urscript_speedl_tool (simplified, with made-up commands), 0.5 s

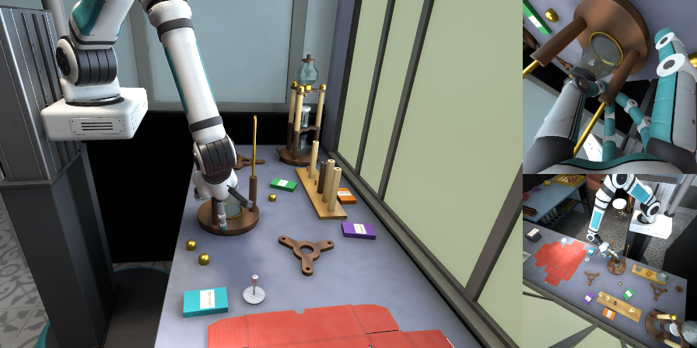R -109 402 712, -11 72 69, -99 -10 -6, 19, tips 0 -19 147, 93 -31 143, 10 14 147, -10 14 148, -94 -31 143. Base. Camera 531, 2 43 90, 100 -4 0

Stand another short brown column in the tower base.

speedl(in_tool([-0.002, 0.000, -0.003, 0.00, 0.00, 0.00]), a=5)
rq_move(222)
set_thumb([0.000, -0.011, 0.005])
set_index([0.000, 0.000, 0.000])
set_middle([0.008, 0.008, 0.003])
set_ring([-0.013, 0.014, 0.008])
set_little([-0.002, 0.000, -0.002])
set_base([0.000, 0.000, 0.000])
